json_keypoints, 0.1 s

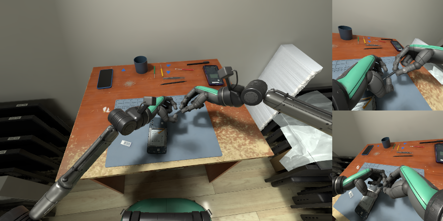R 458 -62 864, -25 71 -66, 97 18 -17, 0, tips 13 38 124, 21 51 124, 5 52 121, -9 33 67, -19 34 62. L 457 -42 832, 0 -80 -60, -100 0 0, 10, tips 17 -29 107, 18 -65 108, 6 -43 74, -10 -40 66, -22 -40 59. Base. Head 0 44. Camera 148 0 1258, 60 0 -80, 0 -100 0
{"right": {"points": [487.4, -147.9, 942.3, 447.9, -64.1, 865.4, 467.2, -60.6, 861.9], "thumb": [13.4, 37.6, 124.5], "index": [20.6, 50.6, 123.6], "middle": [4.5, 51.7, 121.3], "ring": [-8.8, 32.7, 67.4], "little": [-19.3, 34.0, 62.2]}, "left": {"points": [456.7, 53.6, 904.6, 442.0, -42.3, 832.3, 472.3, -42.2, 832.3], "thumb": [17.3, -28.9, 106.5], "index": [17.7, -65.3, 108.1], "middle": [5.9, -43.2, 73.9], "ring": [-9.7, -39.9, 65.7], "little": [-21.7, -39.5, 58.7]}, "base": [0.0, 0.0, 0.000], "head": [0.003, 0.766]}

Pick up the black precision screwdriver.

{"right": {"points": [487.4, -147.9, 942.3, 447.6, -64.2, 865.4, 467.4, -60.6, 861.8], "thumb": [14.1, 47.0, 121.6], "index": [20.3, 46.6, 122.0], "middle": [4.9, 48.0, 119.5], "ring": [-9.0, 32.6, 66.8], "little": [-18.3, 34.2, 62.6]}, "left": {"points": [456.9, 59.5, 909.2, 442.1, -36.3, 837.0, 472.5, -36.2, 837.0], "thumb": [17.3, -28.4, 106.8], "index": [17.8, -64.7, 108.0], "middle": [5.8, -43.3, 74.1], "ring": [-9.7, -40.3, 65.1], "little": [-20.7, -39.5, 59.7]}, "base": [0.0, 0.1, 0.000], "head": [0.004, 0.766]}
